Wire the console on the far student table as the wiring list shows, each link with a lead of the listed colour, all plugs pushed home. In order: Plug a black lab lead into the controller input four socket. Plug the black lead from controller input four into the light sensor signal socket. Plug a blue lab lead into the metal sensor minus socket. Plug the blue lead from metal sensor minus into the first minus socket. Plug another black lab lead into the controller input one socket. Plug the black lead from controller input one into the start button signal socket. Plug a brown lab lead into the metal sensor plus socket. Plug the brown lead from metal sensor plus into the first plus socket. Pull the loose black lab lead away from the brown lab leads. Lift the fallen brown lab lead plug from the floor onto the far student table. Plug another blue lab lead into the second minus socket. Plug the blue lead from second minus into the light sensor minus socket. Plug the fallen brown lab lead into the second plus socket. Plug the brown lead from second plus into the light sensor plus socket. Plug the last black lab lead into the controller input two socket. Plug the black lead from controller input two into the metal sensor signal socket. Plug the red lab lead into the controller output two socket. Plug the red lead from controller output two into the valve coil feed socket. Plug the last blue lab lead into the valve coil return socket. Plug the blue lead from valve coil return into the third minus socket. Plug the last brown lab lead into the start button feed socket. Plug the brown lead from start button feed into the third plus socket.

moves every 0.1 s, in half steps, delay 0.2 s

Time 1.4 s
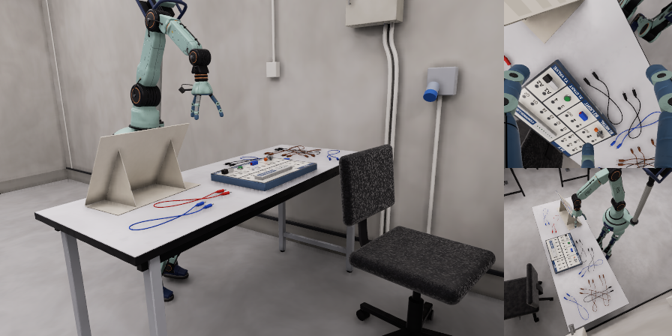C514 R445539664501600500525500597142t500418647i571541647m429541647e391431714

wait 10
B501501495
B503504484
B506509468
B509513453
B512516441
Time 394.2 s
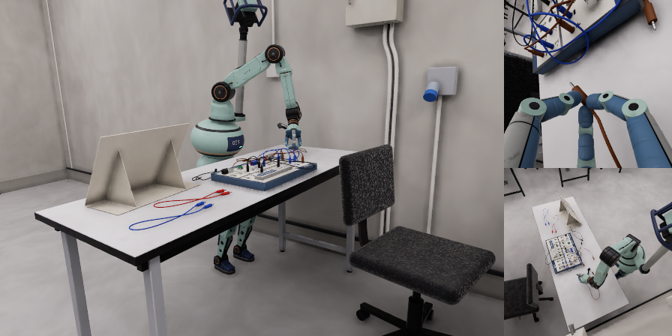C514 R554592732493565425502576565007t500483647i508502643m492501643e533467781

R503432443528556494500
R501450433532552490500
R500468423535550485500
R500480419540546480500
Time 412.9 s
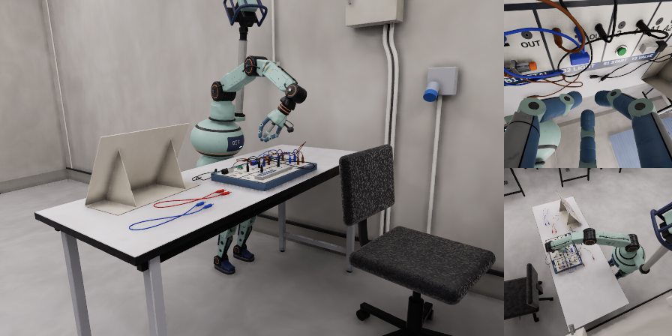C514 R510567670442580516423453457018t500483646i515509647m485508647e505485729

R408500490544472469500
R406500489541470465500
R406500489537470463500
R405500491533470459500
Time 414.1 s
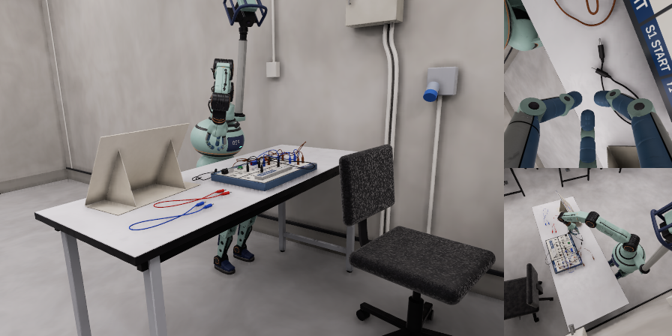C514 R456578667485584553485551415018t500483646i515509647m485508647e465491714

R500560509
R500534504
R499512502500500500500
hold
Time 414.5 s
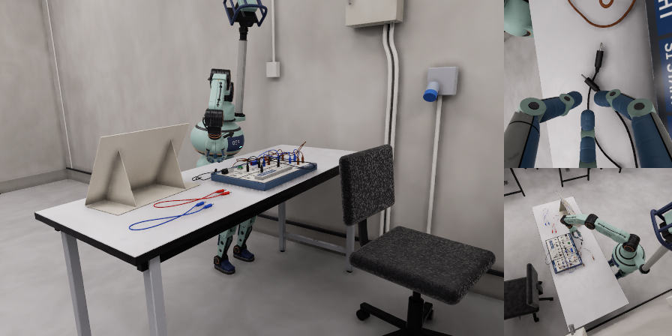C514 R455592669492582556511557419018t500483646i515509647m485508647e462502711

hold
R496528512500494500500
R491554522500490500500
R493554521500492500500
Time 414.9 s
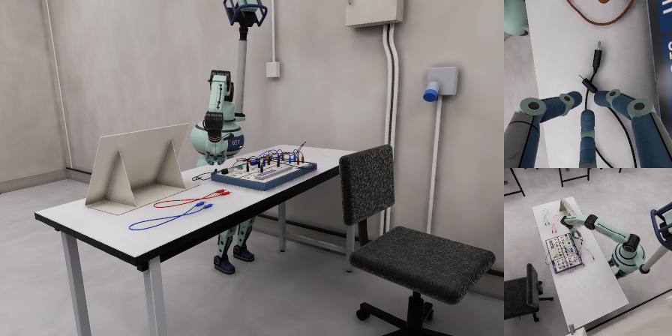C514 R455594670492582557511557419018t500483646i515509647m485508647e461503711

R498538512
R499526506
R500518500
R501510498
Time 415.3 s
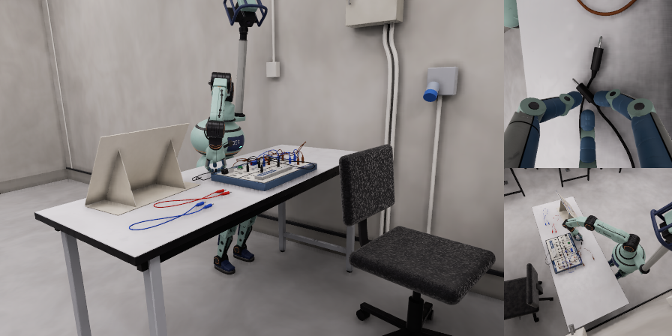C514 R453603673489582556515557419018t500483646i515509647m485508647e462505711

Rm500503501
R499506502i500504501
Rm500505501
Ri501505501
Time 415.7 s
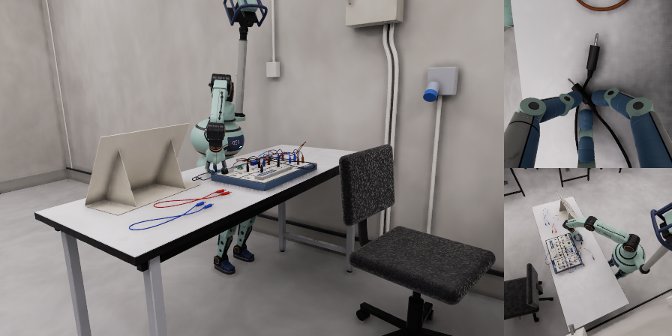C514 R453606673489582556515557419016t500483646i515505646m485505646e462507710

Rt500499501i501506502m499506502
hold
Ri500507502m499507502
hold
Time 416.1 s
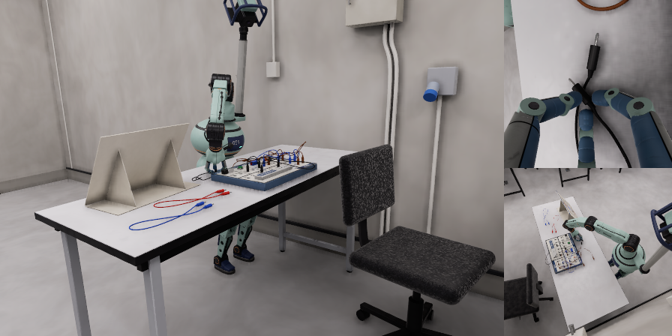C514 R453606673489582556515557419016t500483646i515506646m485506646e462507710

Ri501508502m499508502
Rt500501500i501508502m499508502
Ri501509502m499509502
hold
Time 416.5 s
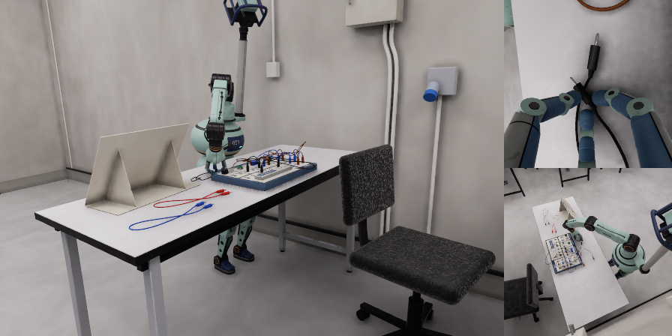C514 R453606673489582556515557419017t500482647i515506646m485506646e462507710

Ri501509502m499509502
Ri501510502m498510502
hold
Ri484492492m516492492
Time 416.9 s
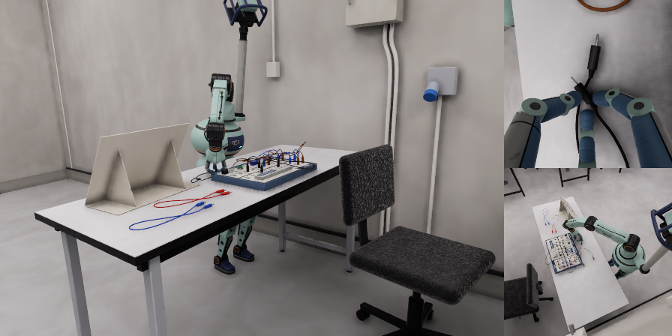C514 R453606673489582556515557419017t500483647i515507646m486507646e462507710

Ri483491490m518491490
Rm515491491
Rt500502499i492495495m510497494
R501502503t500504498i491496495m509500495
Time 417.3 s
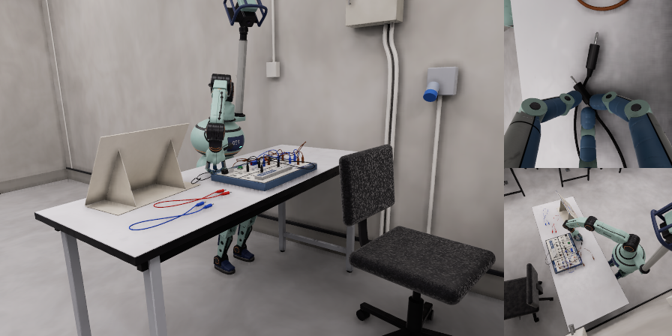C514 R453606673489582556515557419008t500482647i509505644m493503643e462507710

Rm509501496
Ri491495495
hold
hold
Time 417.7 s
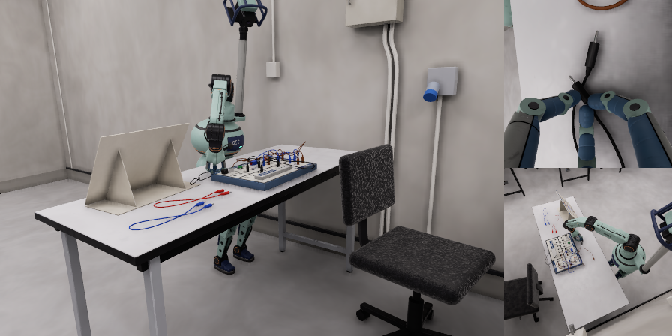C514 R453607673489582556515557419008t500481647i509503644m494501642e462507710

hold
hold
R500496500
R500490500
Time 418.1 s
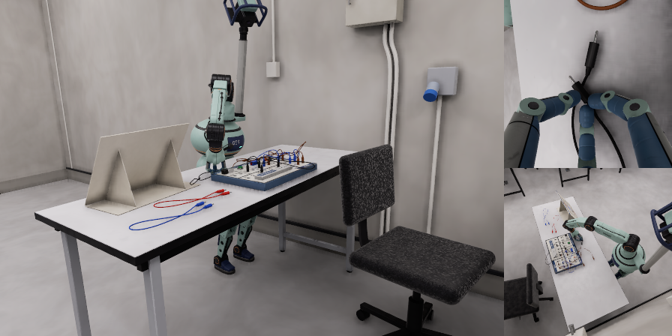C514 R453607673489582556515557419007t500481647i510503644m494502642e462507710

R502482501
R502470501499500497500t500501500i490497495
R505448498498498487500i490497495
R512426495494494472500i489497494m508499495
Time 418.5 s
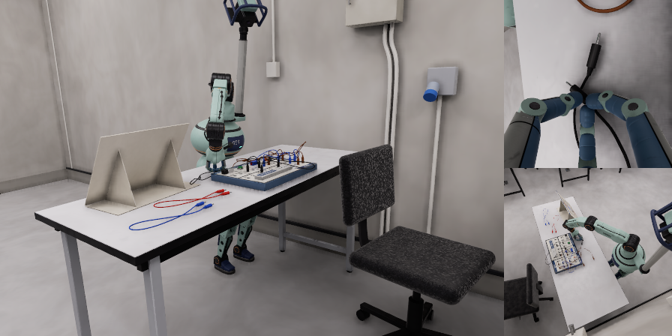C514 R453605673489582556515557419005t500484646i509501643m494502642e462505711

R513414493488490458500m509498495
R514412494482488448500i489498494
R520416492479486446500
R529420488473482448500
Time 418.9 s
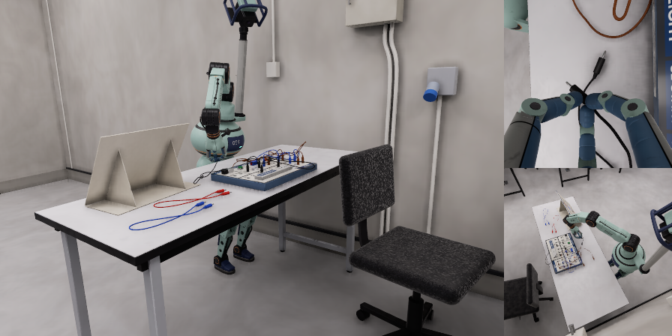C514 R456590672503586551529548417004t500484646i508501643m494502642e459490714

R544432485469480452500
R555444481468478454500
R567462476465474455500
R576478472463472458500
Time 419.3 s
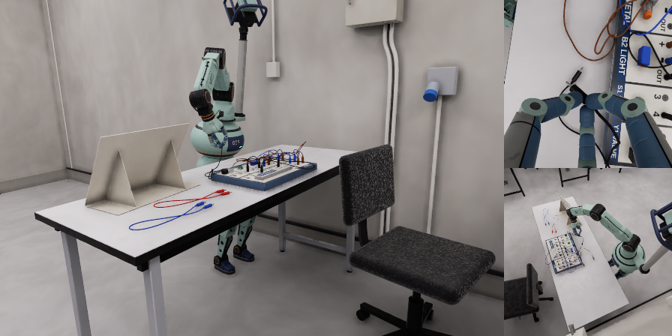C514 R463573670530588536553515417004t500484646i508501643m494502642e455473721

R584492469462472460500
R587498469461474462500
R587502467459474462500
R589504468455474465500
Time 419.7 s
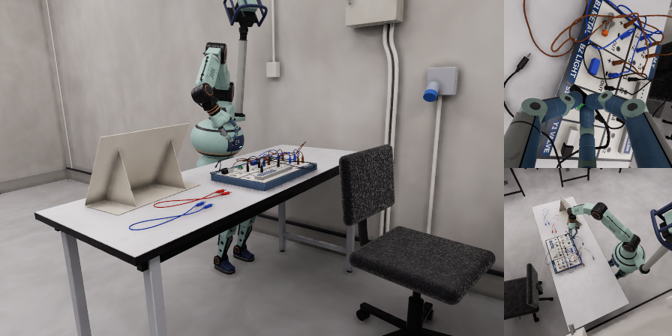C514 R480567663552583521568475431004t500484647i508501643m494502642e457469723

R592506467451476468500
R595508466451478469500
R597518465449480473500
R595534466450482476500
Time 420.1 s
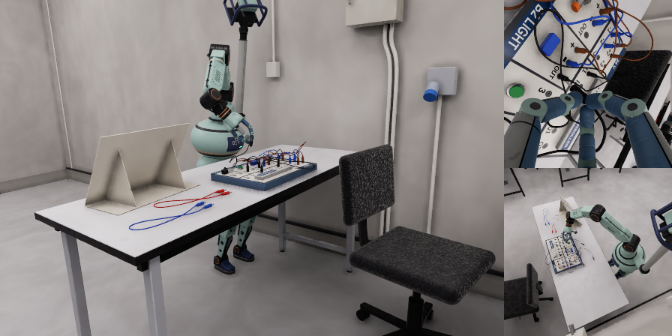C514 R499567656569572507568439460004t500484647i508501643m494502642e462471722

R568560477465490484500
R538580488482496491500
R516576495
R504558500
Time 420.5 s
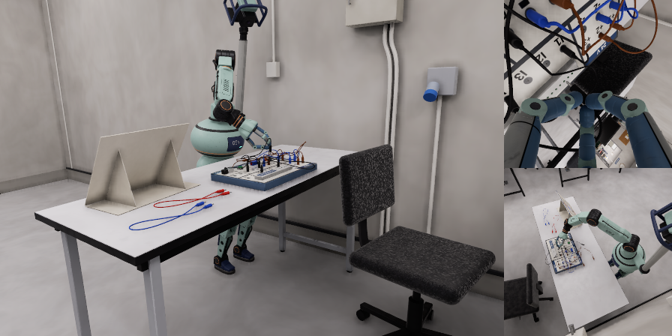C514 R517571649579561495561421490004t500484647i508501643m494502642e468480718

R501532503
hold
R500502500
hold
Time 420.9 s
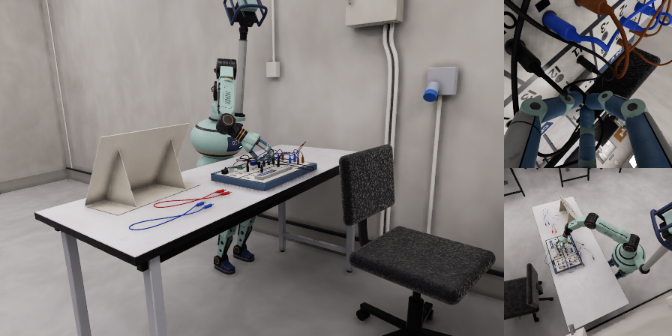C514 R520586648581559493558419495004t500484647i508501643m494502642e469489715

hold
R499498493501500503500
R498498483503500504500
R499500481504500502500
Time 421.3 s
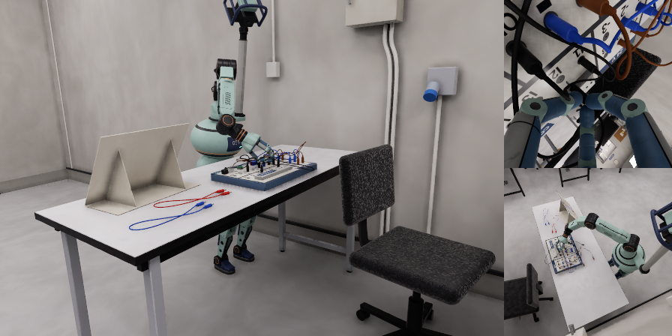C514 R520586648581559493558419495004t500484647i508501643m494502642e469489715

R499502484
R500506491
R499508497
R500508504
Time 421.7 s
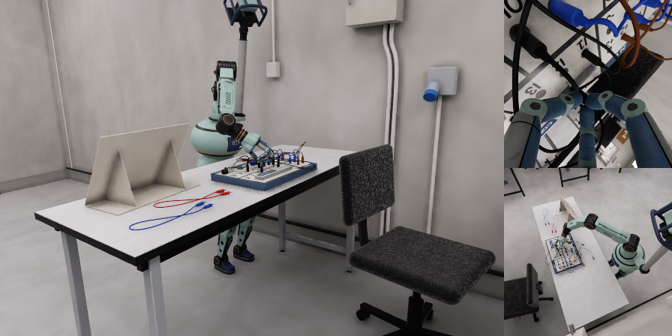C514 R520586644580560494560420493004t500484647i508501643m494502642e469492714

R500504509
R501502512
R501500512
R499500511
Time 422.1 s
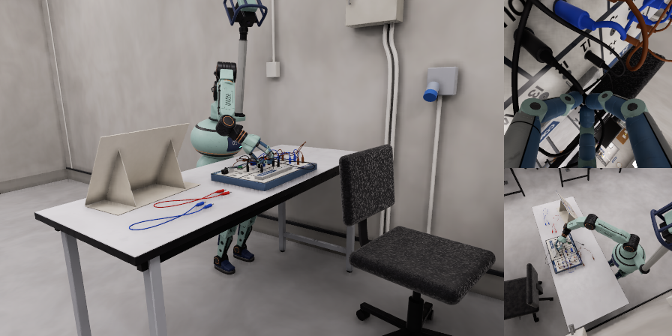C514 R520587645580560494560420493004t500484647i508501643m494502642e469493714

R499500506
R500500504
hold
hold
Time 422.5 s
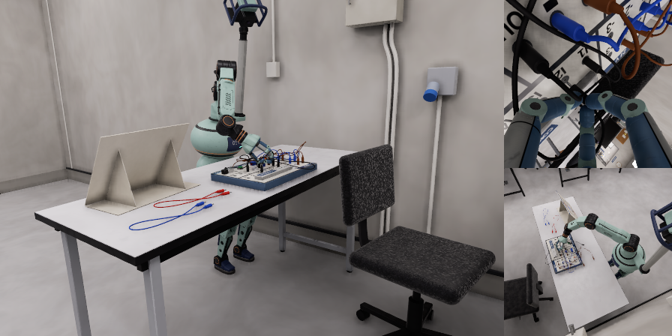C514 R520587647580560494560420493004t500484647i508501643m494502642e469491714

hold
R498500499
hold
R498502499
R498504499
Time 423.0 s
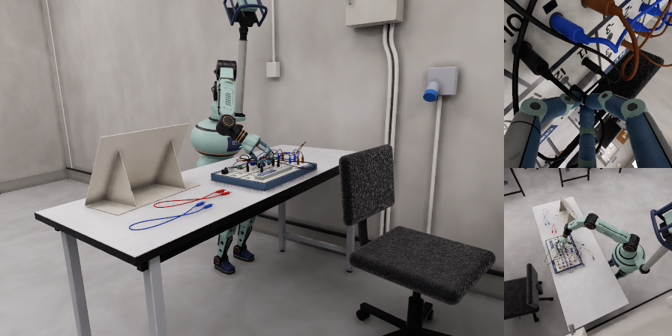C514 R520587647580560494560420493004t500484647i508501643m494502642e469491714

R498506499
R500508500
R500508500
R500506500
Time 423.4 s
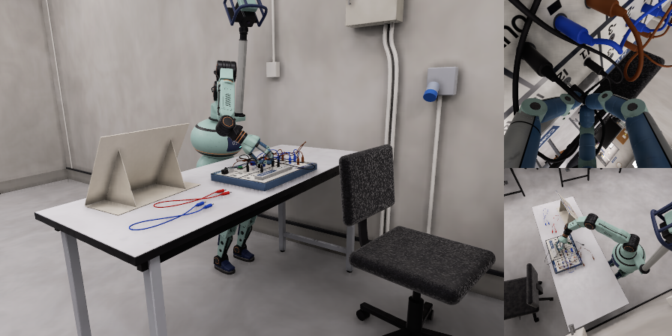C514 R520588647580560494560420493004t500484647i508501643m494502642e469491714

hold
hold
R500506500
R501510498502500501500
R501510498502500505500
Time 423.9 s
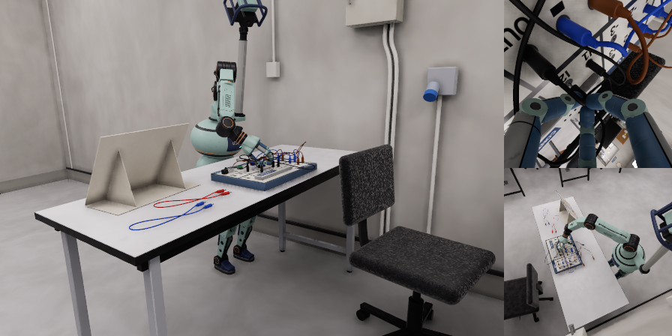C514 R520589647580560494559420493004t500484646i508501643m494502642e469492714

R502510501502500513500i490496494
R502506501502500517500
R500508500501500519500
R501508498500500518500
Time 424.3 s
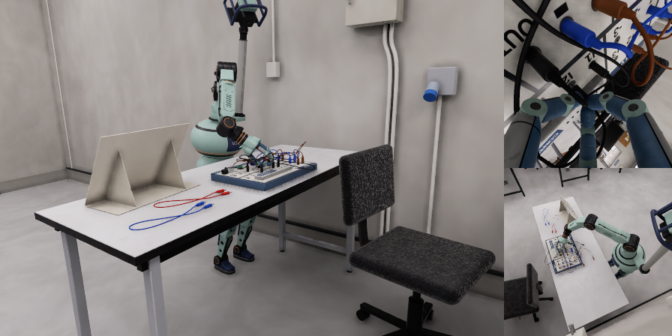C514 R520590647577563495563422492005t500484646i508503643m494504643e470492714

R500510500501500516500
R500514500
R500518500502500505500
R498522499
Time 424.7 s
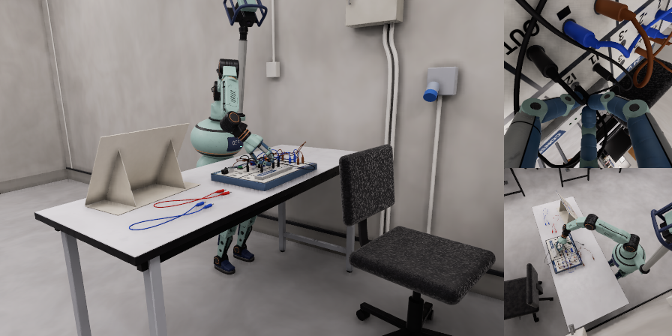C514 R519591647570572495571430492006t500484646i508504644m494505643e472489715

R501524498
R501528498
R503530499
hold
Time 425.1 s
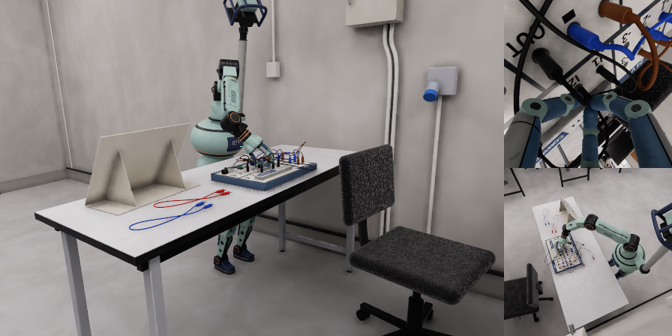C514 R519592647569572495572431492008t500484646i509507644m494507643e472490715

hold
hold
R503524504
R501524507
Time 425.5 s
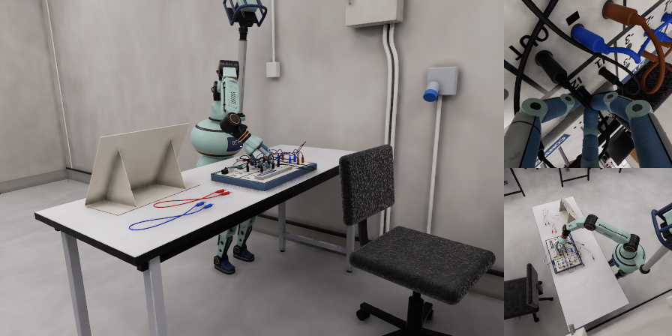C514 R519593647569572496572431492009t500484646i510507644m494508643e472491715

R502524505
hold
hold
R503512504t500498500i507500503m491501504
R503500504i509500503m489501504
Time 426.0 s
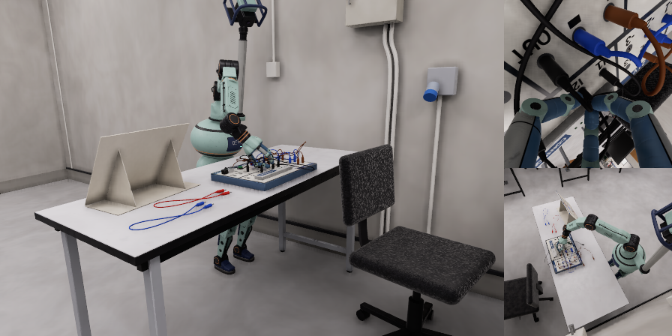C514 R518593647569572495572431492010t500484646i509508644m494509643e472490715

R505494503i510501504m488501505
R504488500i505502502m490500503
R500490500i500501500m499499500
R498490499i498500499m502499499
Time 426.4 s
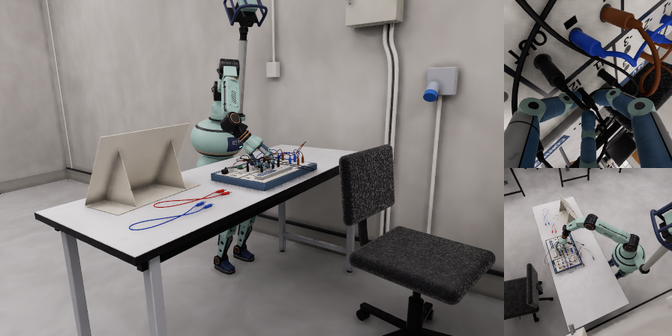C514 R519593648568573496573432491019t500483646i516508647m485510647e472489715

R496488500m504500498
R490482502m503500499
R478470502i499500500
R471458503
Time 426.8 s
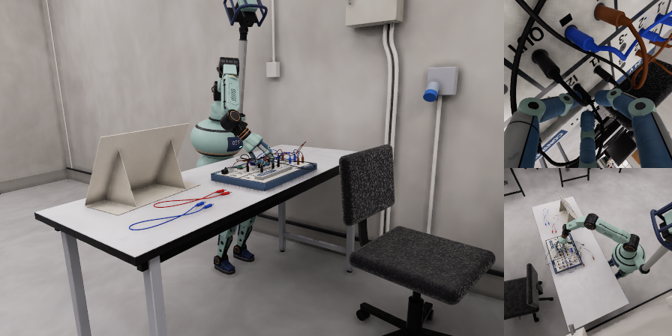C514 R518590648568573496573432491020t500482646i516509647m484509647e472487716

R476432503504502505500
R484410505513504509500
R467422523529512518500
R443446540541520526500
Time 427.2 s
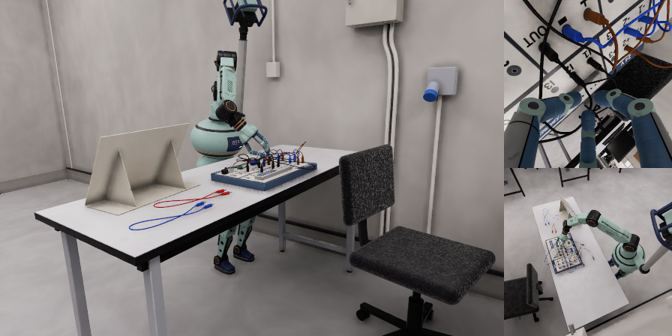C514 R513577649566575496574434489019t500482646i515509647m485509646e470479719

R427470548544524532500
R424486550544526537500
R427496550542528540500
R429500549539528541500
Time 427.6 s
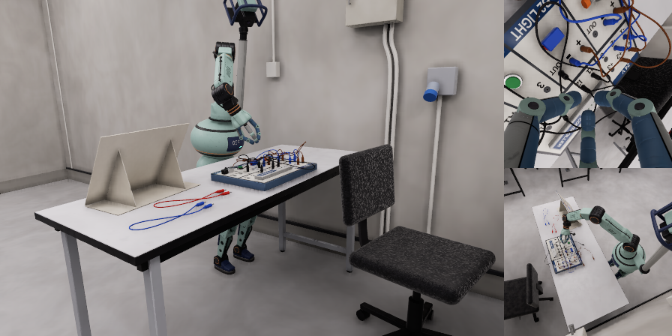C514 R500567658551585510581456461019t500482646i515509647m485509646e468468724

R432504548536528544500
R433506546534530547500
R436514543531528548500
R443528540530526550500
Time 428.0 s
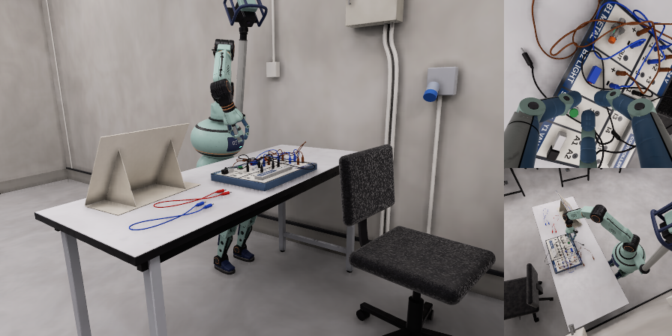C514 R484568669528592526576495436019t500482646i515509647m485509646e467465726

R455546535528524553500
R466562530525520556500
R480574521518514559500
R493580514512510558500
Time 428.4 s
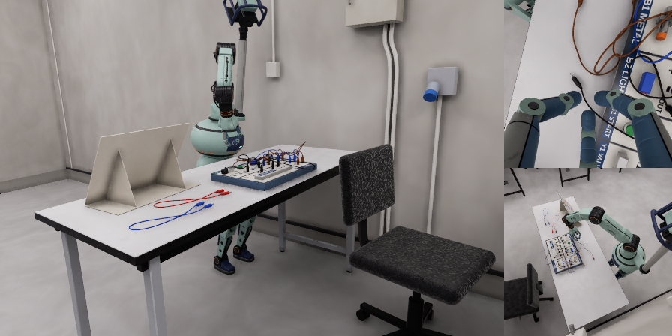C514 R472575678501590543557535425019t500482646i515509647m485509646e469469724

R498578508507506538500
R498566508501502514500
R497538505500500504500
R499512502
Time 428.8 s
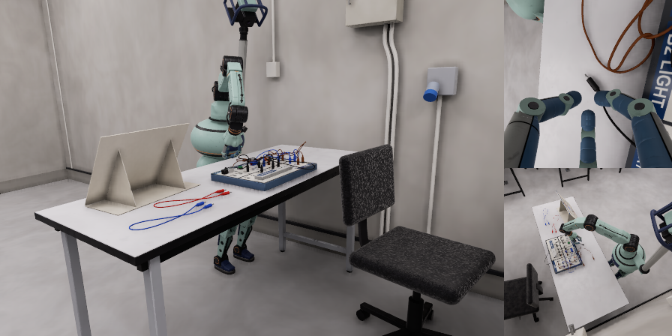C514 R470591681476582552536557426019t500482646i515509647m485509646e476486717

hold
hold
R491528509498498499500
R482556518499496497500
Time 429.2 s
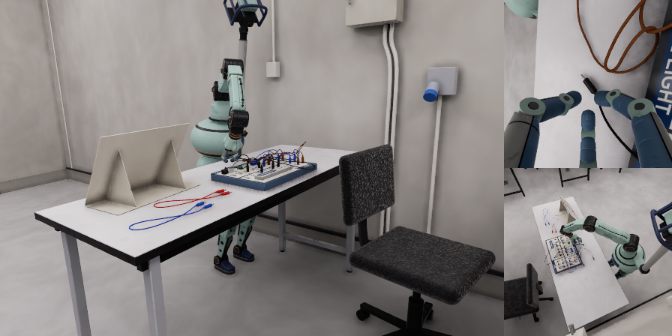C514 R469594681475582552535558426019t500482646i515509647m485509646e477489716

R485554515
R493538510
R497526505
R499520502
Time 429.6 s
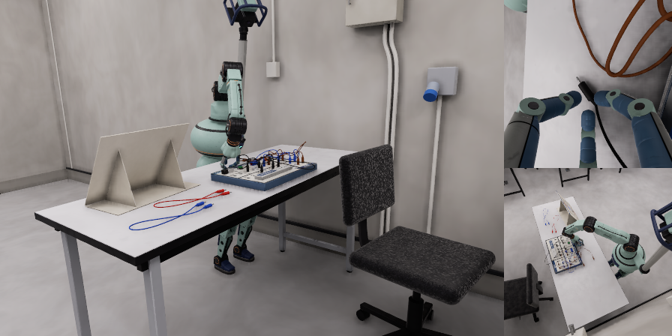C514 R467603684475582551537557427019t500482646i515509647m485509646e476493715

hold
R499508502m499502501
Ri500504501
Rm499504502
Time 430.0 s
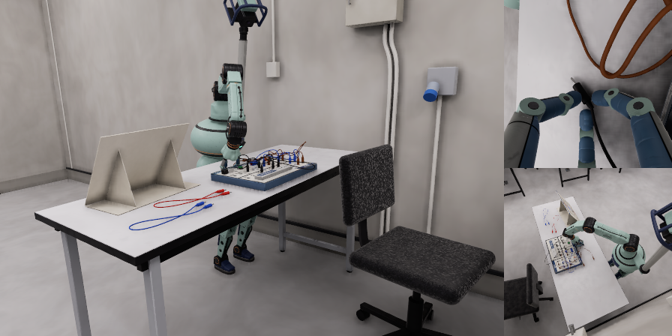C514 R467606684475582551537557426016t500482646i515505646m486506645e476495714

Ri489497499m510496499
Ri482493490m517492490
Ri484493490m516493490
Rt500501500i489497493m511498493
Ri490499495
Rm509500496
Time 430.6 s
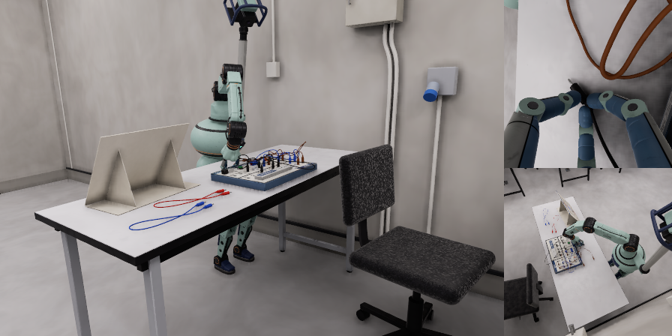C514 R467607684475582551537557427008t500481647i509501644m492501643e476495714

Rm509500496
hold
hold
hold
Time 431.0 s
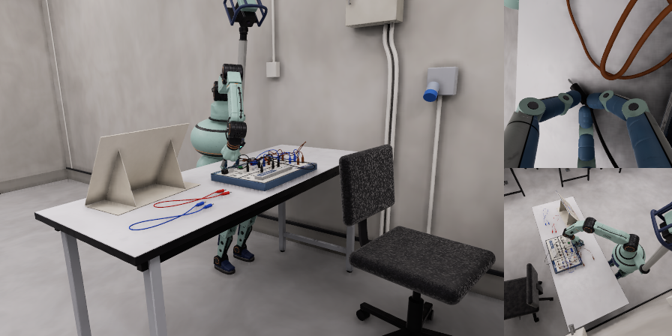C514 R467607684475582551537557427008t500482647i509502644m492502643e476495714

R500498500
R500492500
R500482500
R501472498
R505452498499500488500
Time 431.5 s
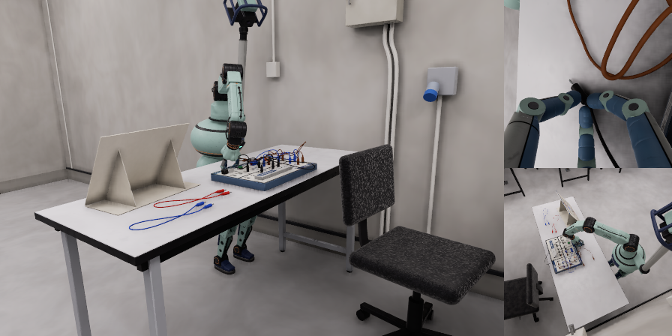C514 R467606684475582551537557427008t500482647i509502644m492502643e476495714

R512432499501498473500
R511424501498496456500
R511428501495494445500
R512430499488494442500
